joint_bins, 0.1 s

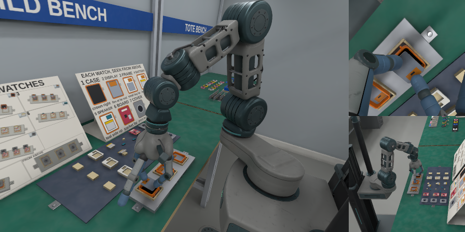R joints 36 -89 9 126 -5 40 58, 375 176 855, 0 10 -99, 100 -3 0, 25, tips 0 -22 158, 116 0 145, 0 22 158, -120 0 142. Torso joints 525. Base. Camera 160 519 1253, 38 -82 -42, -88 -46 9

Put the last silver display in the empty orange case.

128 128 130 128 128 126 128 16 128 128 128 128 128 128 128 128 128 128 128 128 128 128 128 128
